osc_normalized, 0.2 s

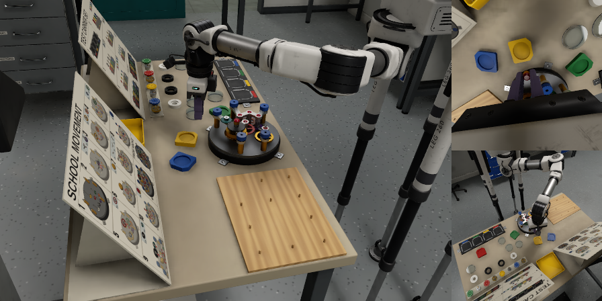R 739 -63 95, 0 0 -100, -34 -94 0, 15. Base. Camera 920 882 702, -21 -77 -61, -97 24 4

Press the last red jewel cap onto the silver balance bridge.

[-0.252, 0.109, 0.089, 0.000, 0.000, 0.000, 1.00, 0.000, 0.000, 0.000]
